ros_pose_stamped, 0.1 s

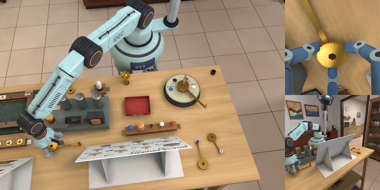R 415 -545 18, 0 0 -100, 42 -91 0, 47, tips 0 -32 146, 27 15 146, -27 16 146. Base. Camera 918 -238 1128, -51 14 -85, 26 96 0
pose: {position: {x: 0.4155, y: -0.5451, z: 0.0183}, orientation: {x: -0.977, y: -0.214, z: 0.000, w: 0.001}}
gripper: {position: 0.0471}
thumb: {thumb_x: 0.0000, thumb_y: -0.0320, thumb_z: 0.1457}
index: {index_x: 0.0272, index_y: 0.0155, index_z: 0.1457}
middle: {middle_x: -0.0273, middle_y: 0.0157, middle_z: 0.1457}
base: {forward: 0.0000, left: 0.0000, turn_left: 0.000}

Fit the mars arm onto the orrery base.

pose: {position: {x: 0.4154, y: -0.5425, z: 0.0540}, orientation: {x: -0.974, y: -0.226, z: 0.000, w: 0.000}}
gripper: {position: 0.0323}
thumb: {thumb_x: 0.0000, thumb_y: -0.0163, thumb_z: 0.1400}
index: {index_x: 0.0071, index_y: 0.0046, index_z: 0.1370}
middle: {middle_x: -0.0068, middle_y: 0.0036, middle_z: 0.1370}
